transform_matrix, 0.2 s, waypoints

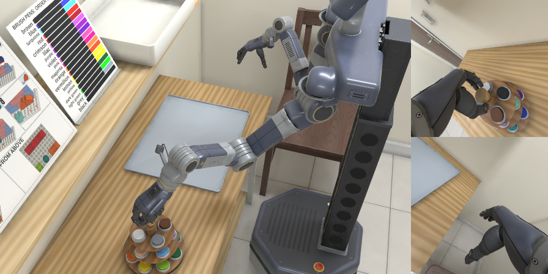R 402 -341 118, 0 0 -100, 100 0 0, 96, tips 15 -12 123, 21 106 124, 4 106 125, -13 107 122, -28 104 102. L 484 616 188, 0 0 -100, -66 -75 0, 42, tips 16 -18 124, 24 -75 126, 6 -76 125, -10 -40 62, -22 -40 56. Base. Camera 63 1384 1357, 22 -68 -70, -95 -31 0
right matrix: -0.001 1.000 -0.001 0.402 1.000 0.001 0.001 -0.341 0.001 -0.001 -1.000 0.118; gripper: 0.096; thumb: 0.015 -0.012 0.123; index: 0.021 0.106 0.124; middle: 0.004 0.106 0.125; ring: -0.013 0.107 0.122; little: -0.028 0.104 0.102
left matrix: 0.748 -0.663 0.003 0.484 -0.663 -0.748 -0.003 0.616 0.004 0.000 -1.000 0.188; gripper: 0.042; thumb: 0.016 -0.018 0.124; index: 0.024 -0.075 0.126; middle: 0.006 -0.076 0.125; ring: -0.010 -0.040 0.062; little: -0.022 -0.040 0.056
base: 0.000 0.000 0.000

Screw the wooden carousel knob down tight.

right matrix: -0.001 1.000 -0.001 0.402 1.000 0.001 0.004 -0.341 0.004 -0.001 -1.000 0.118
left matrix: 0.953 -0.302 -0.001 0.485 -0.302 -0.953 -0.005 0.616 0.000 0.005 -1.000 0.188; thumb: 0.015 -0.018 0.124; index: 0.024 -0.074 0.126; ring: -0.010 -0.040 0.064; little: -0.021 -0.040 0.058
